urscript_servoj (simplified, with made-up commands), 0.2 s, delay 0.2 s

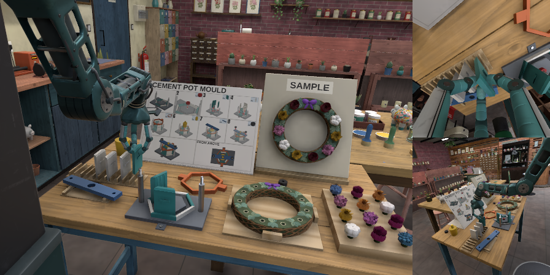R joints 3 18 77 19 -68 151, 516 15 115, -14 1 -99, -90 -43 12, 12, tips 0 -15 151, 16 10 153, -8 5 150. Torso joints 820. Base. Camera -337 -325 520, 92 11 -37, 14 -99 4
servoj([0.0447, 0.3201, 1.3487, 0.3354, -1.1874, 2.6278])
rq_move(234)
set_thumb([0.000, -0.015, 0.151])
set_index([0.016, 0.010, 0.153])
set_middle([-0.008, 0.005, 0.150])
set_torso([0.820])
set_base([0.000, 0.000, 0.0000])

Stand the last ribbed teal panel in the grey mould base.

servoj([0.1251, 0.3026, 1.6722, 0.3770, -1.5240, 2.5849])
rq_move(255)
set_thumb([0.001, -0.007, 0.147])
set_index([-0.001, -0.002, 0.142])
set_middle([-0.002, 0.004, 0.147])
